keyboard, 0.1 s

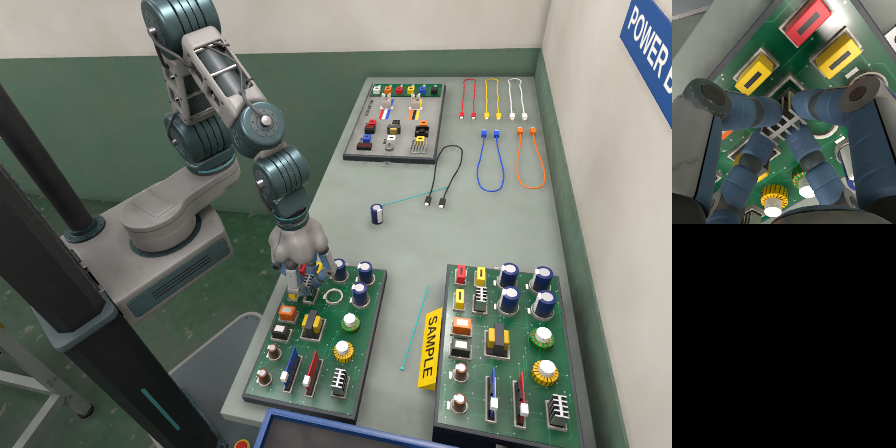R -135 655 548, 0 100 -4, 97 -1 -25, 11, tips 0 -15 153, 21 0 157, 0 15 154, -22 0 157. Base. Camera 1531, -8 68 73, 99 12 0

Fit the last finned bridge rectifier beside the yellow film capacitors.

> x11
